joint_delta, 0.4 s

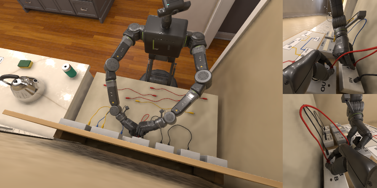R joints 94 18 -120 45 30 31 29, 746 -52 43, 70 31 -65, -1 90 43, 0, tips 17 37 123, 17 57 125, 7 44 64, -10 41 57, -22 41 52. L joints 101 15 -112 51 9 22 51, 744 -17 139, 70 -31 -64, 2 91 -42, 0, tips 17 -38 123, 16 -58 126, 6 -44 63, -10 -42 57, -22 -41 52. Torso joints 219. Base. Camera 840 58 1013, -39 -14 -91, -24 97 -4

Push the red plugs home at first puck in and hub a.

R498498503495501494497500t504539478i508460473m500501499r499501499l500500499 L498497501492500494499500t503462478i510544472m500499499r499499499l500499499 B500500500
